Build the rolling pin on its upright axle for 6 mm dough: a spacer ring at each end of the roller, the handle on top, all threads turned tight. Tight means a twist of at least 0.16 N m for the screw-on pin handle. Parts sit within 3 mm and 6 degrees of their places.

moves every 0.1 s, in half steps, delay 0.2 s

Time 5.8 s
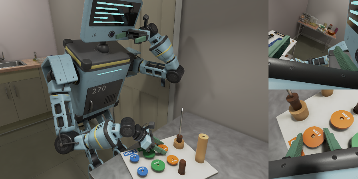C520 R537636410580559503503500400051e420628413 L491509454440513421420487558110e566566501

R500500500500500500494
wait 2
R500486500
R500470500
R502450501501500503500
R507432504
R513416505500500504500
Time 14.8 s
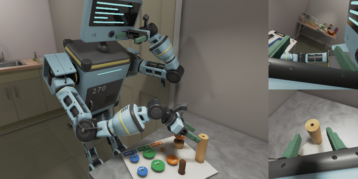C520 R570608395582557496494501400064e452604405 L491509454440513421420487558110e566566501

R529538498
R519524499
R512514500
R504506500
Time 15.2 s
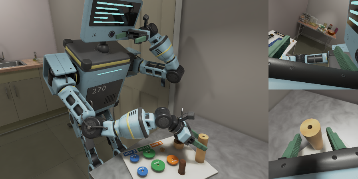C520 R577616395582557496494501400064e457602408 L491509454440513421420487558110e566566501

hold
R500500500500500500470
hold
hold
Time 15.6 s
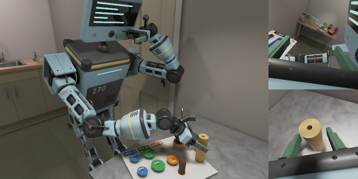C520 R577617395582557495494501400055e457602409 L491509454440513421420487558110e566566501

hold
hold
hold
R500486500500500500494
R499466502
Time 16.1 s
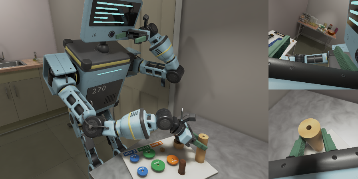C520 R577617395582557495494501400039e457602409 L491509454440513421420487558110e566566501

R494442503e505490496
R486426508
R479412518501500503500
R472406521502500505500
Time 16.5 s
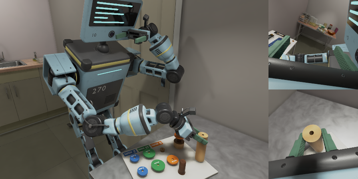C520 R576606396582556495494501400040e458600407 L491509454440513421420487558110e566566501

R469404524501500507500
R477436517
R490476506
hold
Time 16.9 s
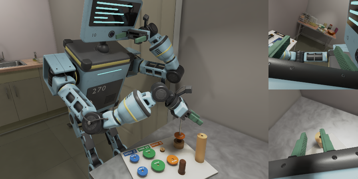C520 R570587400580559496494501400033e459594404 L491509454440513421420487558110e566566501

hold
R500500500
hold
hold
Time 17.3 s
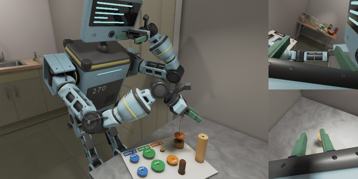C520 R569587400580560496494501400033e459594403 L491509454440513421420487558110e566566501

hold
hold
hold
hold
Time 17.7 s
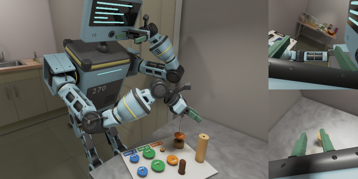C520 R569587400580560496494501400033e459594403 L491509454440513421420487558110e566566501

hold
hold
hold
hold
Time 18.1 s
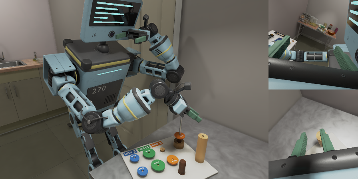C520 R569587400580560496494501400033e459594403 L491509454440513421420487558110e566566501

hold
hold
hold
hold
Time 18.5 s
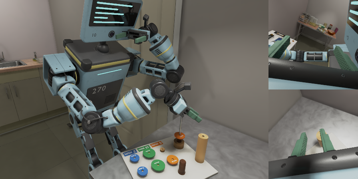C520 R569587400580560496494501400033e459594403 L491509454440513421420487558110e566566501

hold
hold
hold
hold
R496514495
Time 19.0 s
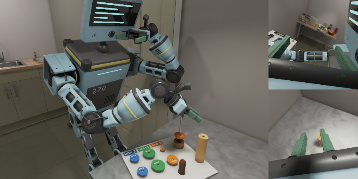C520 R569587400580560496494501400033e459594403 L491509454440513421420487558110e566566501

R492532489499500497530
R486554483
R484566480500500496500
R487560482500500496500
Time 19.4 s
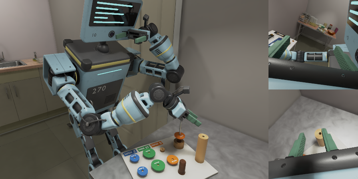C520 R568593398581559495494501400056e455598403 L491509454440513421420487558110e566566501

R491542488
R496520495
hold
hold
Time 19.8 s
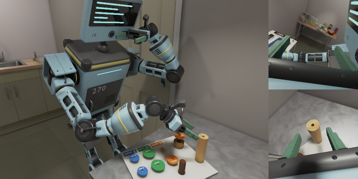C520 R566603395582557495494501400063e450604403 L491509454440513421420487558110e566566501

R510510499
R519524499
R530540498
R539550499501500498500
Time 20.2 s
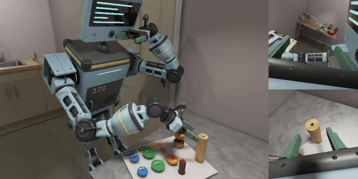C520 R568606395582557495494501400063e451604404 L491509454440513421420487558110e566566501

R538546498
R529536498
R519524499
R512516500
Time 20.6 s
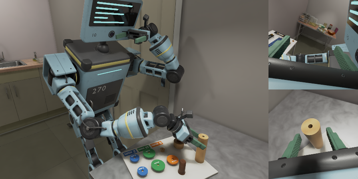C520 R576615395582557496494502400063e456603408 L491509454440513421420487558110e566566501

hold
R500502500
R499500502500500500468
hold
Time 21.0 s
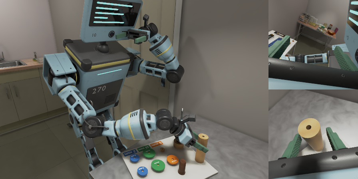C520 R577617395582556496494502400063e457602409 L491509454440513421420487558110e566566501

R500500500
hold
hold
hold
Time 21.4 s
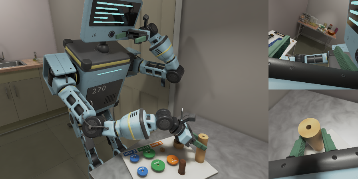C520 R577617395582557496494502400039e457603409 L491509454440513421420487558110e566566501

R500486500
R500468500
R495442504
R488424509499500502500
R478410515
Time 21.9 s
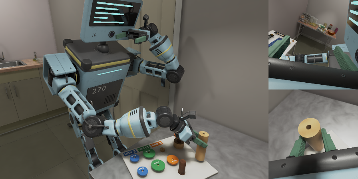C520 R577611395582557496494502400039e458601407 L491509454440513421420487558110e566566501

R471404520500500504500e505478487
R466402525502500505500
R467402527500500504500
R468402526500500504500
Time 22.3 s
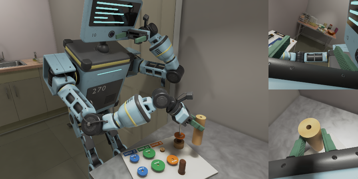C520 R570590399581559496493502400039e459595404 L491509454440513421420487558110e566566501

R468402526502500505500
R469406524502500505500
R471416523500500504500
R479436518e516466500
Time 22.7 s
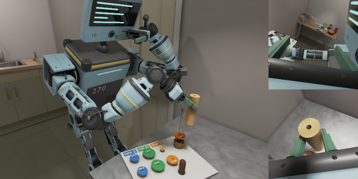C520 R563569405578562496493502400039e462585401 L491509454440513421420487558110e566566501

R487458511499500502500
R494480503
R497494501
hold
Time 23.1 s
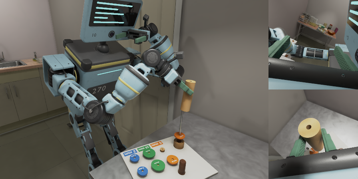C520 R559559408577563495493501400039e464580400 L491509454440513421420487558110e566566501

hold
R502500513
R503502527
R506506542502500501500
R505510549
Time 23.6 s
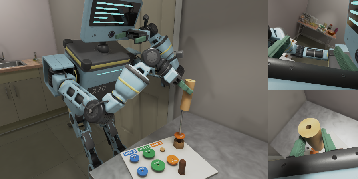C520 R560559410578563495493501400039e465580401 L491509454440513421420487558110e566566501

R504514539
R502516522
R501512507
hold
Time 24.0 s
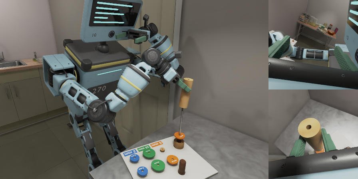C520 R561561418577563496493502400039e467582404 L491509454440513421420487558110e566566501

hold
hold
R499502497
R499506497
R500510500
